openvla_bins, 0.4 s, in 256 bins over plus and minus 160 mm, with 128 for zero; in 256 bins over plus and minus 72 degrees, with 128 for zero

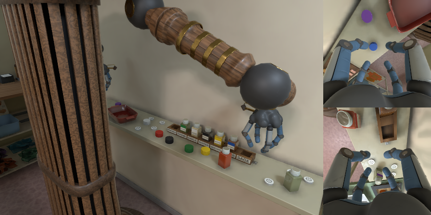R 443 165 982, 0 92 39, 99 5 -10, 61, tips 0 -40 179, 40 0 179, 0 40 179, -41 0 179. L -446 -151 1637, 0 92 39, 77 25 -59, 75, tips 0 47 179, 47 0 179, 0 -47 179, -47 0 179. Base. Camera 1531, 1 -92 -39

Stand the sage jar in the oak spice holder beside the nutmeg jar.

184 154 68 128 134 131 79 128 128 128 128 128 128 128 128 128 128 128 128 128 128 128 128 128 128 98 128 128 128 128 128 128 128 128 128 128 128 128 128 128 128
